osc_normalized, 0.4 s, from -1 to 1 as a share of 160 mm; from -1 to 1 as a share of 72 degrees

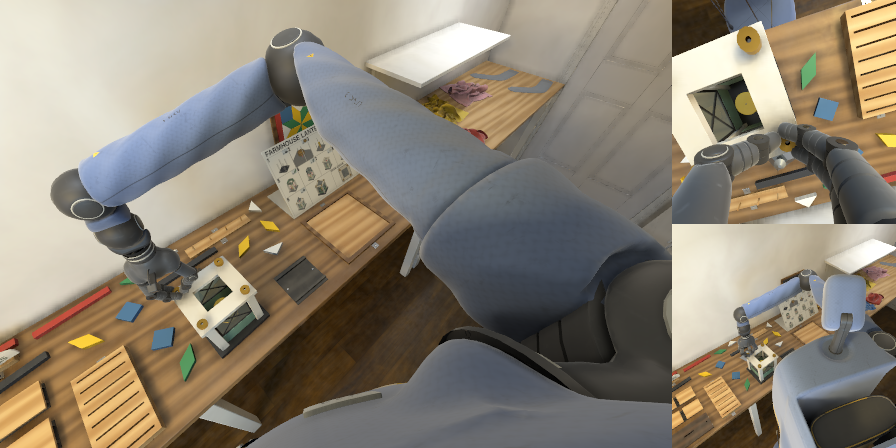R 616 219 208, 0 0 -100, 0 100 0, 4, tips 0 -15 174, 15 2 174, -15 20 179. Base. Camera 129 -33 906, 58 -26 -77, -40 -91 0

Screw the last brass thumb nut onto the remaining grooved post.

[0.000, 0.000, 0.000, 0.000, 0.000, 0.000, 0.95, 0.000, -0.162, 0.081, 0.000, -0.023, -0.016, 0.000, 0.214, 0.104, 0.000, 0.000, 0.000]
